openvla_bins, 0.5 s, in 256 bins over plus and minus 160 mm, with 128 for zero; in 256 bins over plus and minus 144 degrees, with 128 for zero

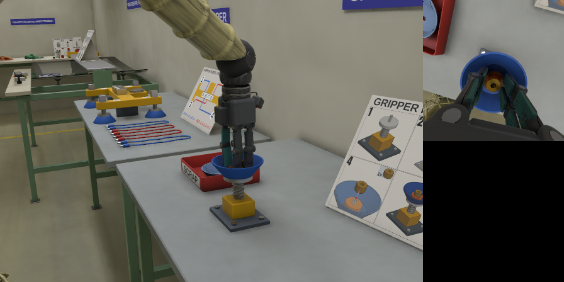R 60 44 1002, 4 96 27, 45 23 -86, 35. Camera 458, -3 -96 -27

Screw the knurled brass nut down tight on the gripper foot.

128 128 127 126 77 113 79
